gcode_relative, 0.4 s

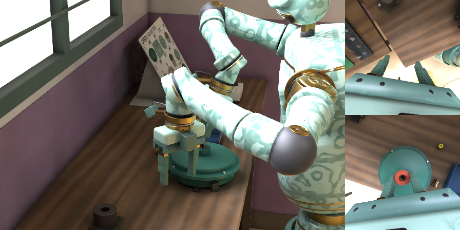R 377 43 147, 30 16 -94, 49 -87 0, 38. L 384 406 188, 1 2 -100, -68 -74 -2, 68. Base. Camera 172 1556 801, 18 -91 -37, -98 -20 1

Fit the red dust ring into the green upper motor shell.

T1 G91 G1 X0.2 Y0.2 Z-6.0 A-5.1 B8.9 C-0.5 S29.4
